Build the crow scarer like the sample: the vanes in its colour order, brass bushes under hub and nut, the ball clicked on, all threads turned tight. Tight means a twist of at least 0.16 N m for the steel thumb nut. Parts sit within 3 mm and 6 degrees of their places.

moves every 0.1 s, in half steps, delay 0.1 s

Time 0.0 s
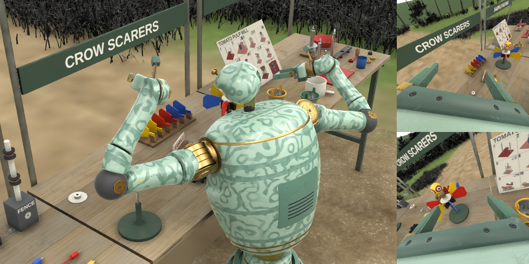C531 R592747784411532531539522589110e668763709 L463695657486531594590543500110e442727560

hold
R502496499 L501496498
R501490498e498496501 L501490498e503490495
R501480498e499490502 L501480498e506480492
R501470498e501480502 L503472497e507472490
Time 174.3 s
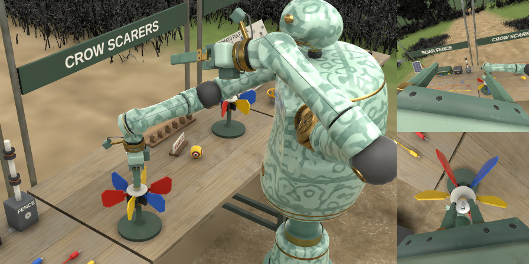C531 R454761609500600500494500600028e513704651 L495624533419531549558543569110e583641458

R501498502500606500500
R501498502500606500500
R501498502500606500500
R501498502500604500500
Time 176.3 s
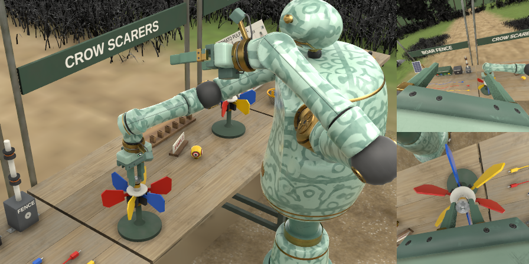C531 R454762609500600500427500432028e513704651 L495624533419531549558543569110e583641458

R502496499498598501500e497496505
R502496499500560500500
R502496499500520500500
hold
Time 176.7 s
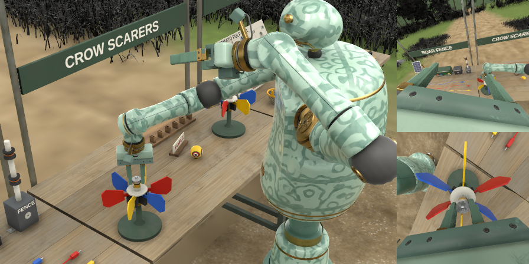C531 R454762609500600500400500493028e513703652 L495624533419531549558543569110e583641458

hold
R502496499500500500513
hold
hold
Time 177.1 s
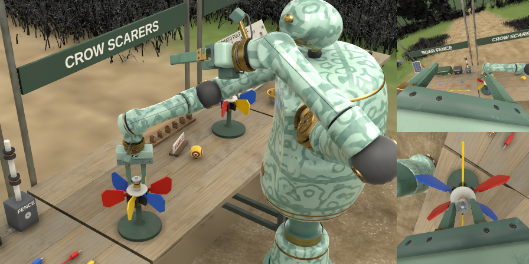C531 R454761609500600500400500493041e513703652 L495624533419531549558543569110e583641458

hold
R501500502500492500500
R501500502500454500500
R500500500500416500500
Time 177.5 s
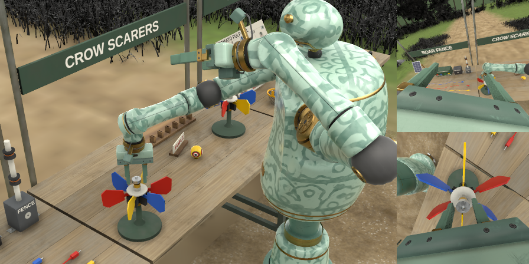C531 R454761609500600500401500486041e513703652 L495624533419531549558543569110e583641458

R500500500500398500500
R502500499500394500500
R502500501500394500500
R501498502500394500500
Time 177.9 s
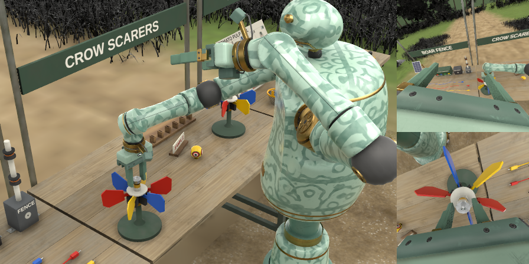C531 R454761609500600500438500422041e513703652 L495624533419531549558543569110e583641458

R500498500500394500500
R500498500500394500500
R500500500500394500500
R500500500500396500500
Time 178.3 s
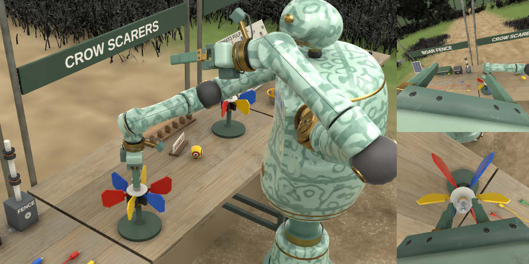C531 R454761609500600500524500403041e513703652 L495624533419531549558543569110e583641458

R502500499500396500500
R502498499501396502500
R500498500501394502500
R500500500500394500500
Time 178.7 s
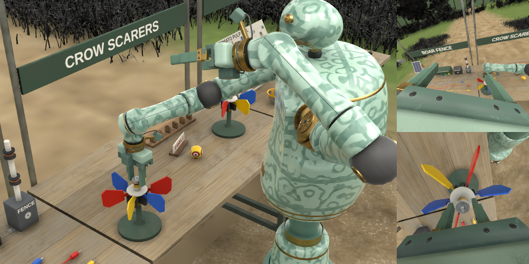C531 R454761609500600500587500450041e513704652 L495624533419531549558543569110e583641458

R500500500500396500500
R500498500500394500500
R501498502500394500500
R502500499500394500500
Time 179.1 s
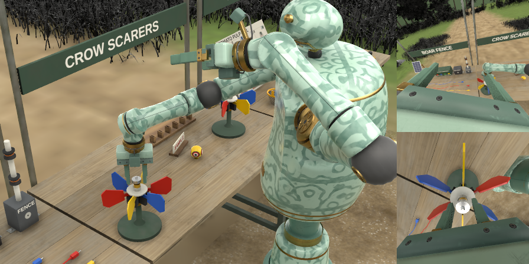C531 R454761609500600500598500518041e513704651 L495624533419531549558543569110e583641458

R502500499501394502500e497496505
R500500500501394502500
R499498502500394500500
R501498502500394500500
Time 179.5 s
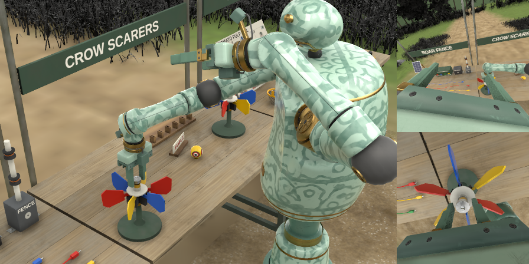C531 R454761609500600500555500583041e513703652 L495624533419531549558543569110e583641458

R502498499500394500500
R502500499500396500500
R500500500501396502500
R500500500501402502500
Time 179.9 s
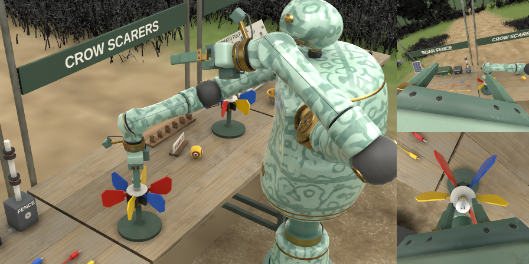C531 R454761609500600500478500597041e513703652 L495624533419531549558543569110e583641458

R501500502500440500500
hold
R500498500500498500500
R500498500500500500494
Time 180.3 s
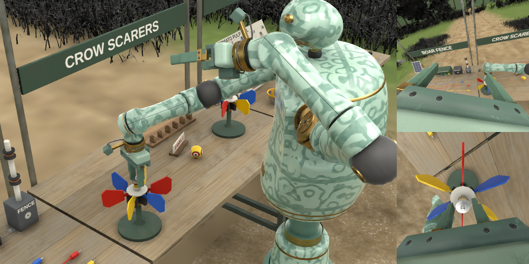C531 R454761609500600500444500583041e513703652 L495624533419531549558543569110e583641458

hold
hold
R502500499500500500494
hold
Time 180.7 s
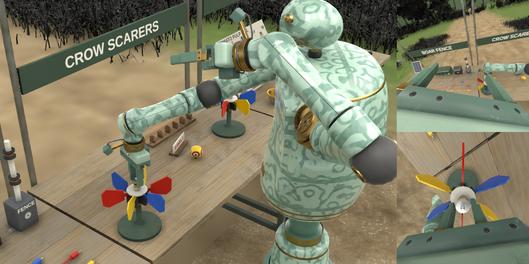C531 R454761609500600500444500583029e513703652 L495624533419531549558543569110e583641458

R500500500500500500494
hold
R500500500500502500494
R500500500500508500500
R500500500500544500500
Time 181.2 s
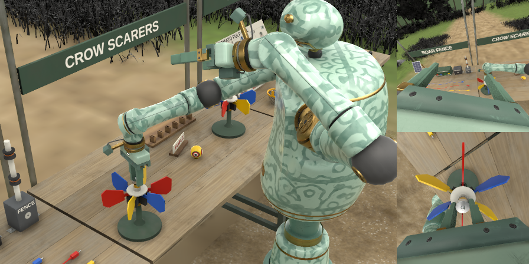C531 R454761609500600500444500583028e513703652 L495624533419531549558543569110e583641458

R500500500500584500500
R500500500500602500500
R500500500500606500500
R501500502500604500500e497496505
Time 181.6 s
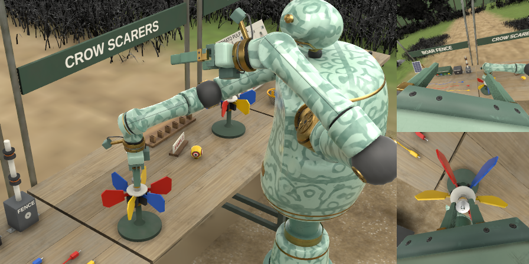C531 R454761609500600500494500600028e513703651 L495624533419531549558543569110e583641458

R501500502500606500500
R501498502500604500500
R501498502500604500500
R501498502498606501500
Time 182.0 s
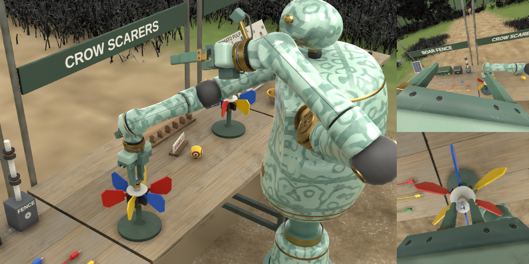C531 R454761609500600500574500567028e513703652 L495624533419531549558543569110e583641458

R501498502498608501500
R501498502500606500500
R501498502500606500500
R501498502500606500500
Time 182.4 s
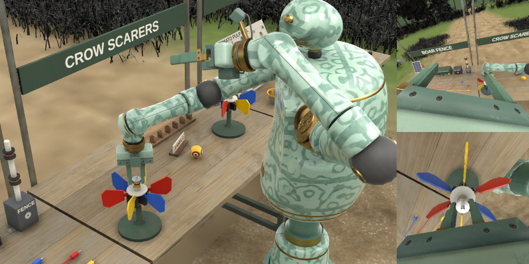C531 R454761609500600500600500502028e513703652 L495624533419531549558543569110e583641458

R502498501500606500500
R502498501500606500500
R502498501499606498500
R502498501499606498500
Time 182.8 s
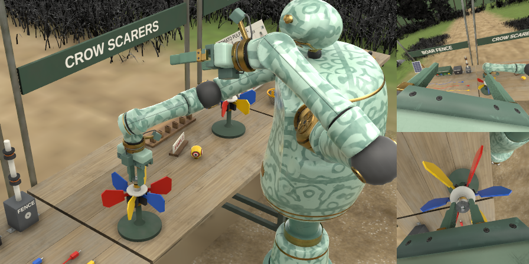C531 R454761609499600500571500429028e513704652 L495624533419531549558543569110e583641458

R502498501500606500500e499496504
R502498501500606500500
R502498501498606499500
R502498501498606501500
